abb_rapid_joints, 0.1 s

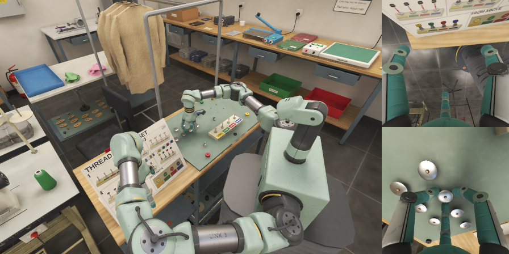R joints 91 51 -94 86 -122 105 86, 544 -348 828, 0 0 -100, -10 100 0, 31, tips 0 -23 146, 20 12 146, -20 12 146. L joints 114 37 -96 90 -113 121 -79, 516 213 1006, 0 0 -100, 0 -100 0, 142, tips 0 82 147, 71 -41 147, -71 -41 147. Torso joints 249. Base. Camera 181 517 1664, 29 -70 -66, -93 -36 -3
T_ROB_R: MoveAbsJ [91.5,50.9,-93.8,85.7,-122.3,105.4,85.9], vmax, fine, tool0;
T_ROB_R: g_MoveTo 30.6;
T_ROB_R: Set_thumb [0.0,-22.8,146.3];
T_ROB_R: Set_index [20.4,11.9,146.1];
T_ROB_R: Set_middle [-20.3,11.8,146.1];
T_ROB_L: MoveAbsJ [113.7,37.5,-96.3,90.1,-113.1,121.5,-78.8], vmax, fine, tool0;
T_ROB_L: g_MoveTo 142.1;
T_ROB_L: Set_thumb [0.0,82.0,146.6];
T_ROB_L: Set_index [71.1,-41.0,146.5];
T_ROB_L: Set_middle [-71.1,-41.0,146.5];
Set_torso [249.4];
Set_base [0.0,0.0,0.0];

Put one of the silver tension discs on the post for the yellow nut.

T_ROB_R: MoveAbsJ [91.4,50.8,-93.9,85.5,-122.2,105.3,85.5], vmax, fine, tool0;
T_ROB_R: g_MoveTo 26.3;
T_ROB_R: Set_thumb [0.0,-19.8,146.0];
T_ROB_R: Set_index [17.0,10.0,145.7];
T_ROB_R: Set_middle [-17.5,9.9,145.7];
Set_base [0.0,0.1,0.0];
